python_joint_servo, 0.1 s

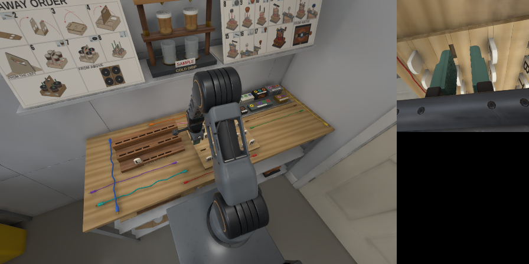R joints 5 39 113 1 28 -97, 475 -37 103, 0 1 -100, 100 2 0, 21. Torso joints 543. Base. Camera 10 137 804, 57 -24 -79, -38 -92 0
arm.servo_j([0.093, 0.674, 1.969, 0.019, 0.496, -1.696])
arm.gripper.move(0.021)
torso.move(0.543)
base.move(0.000, 0.000, 0.000)

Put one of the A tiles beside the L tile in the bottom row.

arm.servo_j([0.224, 0.688, 1.949, 0.008, 0.501, -1.817])
